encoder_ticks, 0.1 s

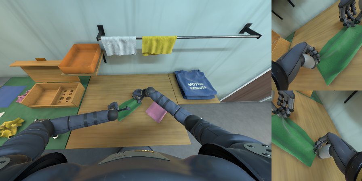R joints 28 17 -49 75 42 -46 -11, 537 -29 837, -1 5 -100, 69 73 3, 0, tips 17 43 122, 21 58 125, 5 58 125, -13 54 122, -28 56 110. L joints 35 37 -86 104 -1 -76 101, 437 135 838, 4 -3 -100, -96 -27 -3, 0, tips 16 -43 122, 21 -57 125, 4 -57 124, -13 -54 122, -28 -56 109. Torso joints 853. Base. Head -3 54. Camera 123 -4 1554, 58 -3 -81, -5 -100 0
2371,2245,1487,2904,2523,1522,1920,0,17,43,122,21,58,125,5,58,125,-13,54,122,-28,56,110,2451,2465,1065,3236,2040,1185,3199,0,16,-43,122,21,-57,125,4,-57,124,-13,-54,122,-28,-56,109,853,0,0,2048,2016,2668

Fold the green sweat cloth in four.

2399,2232,1473,2865,2576,1526,1857,0,17,51,119,21,51,123,4,55,124,-13,54,122,-28,56,110,2443,2456,1070,3237,2038,1153,3227,0,16,-49,119,21,-51,122,4,-56,123,-13,-54,122,-28,-56,109,852,0,0,2048,2017,2668
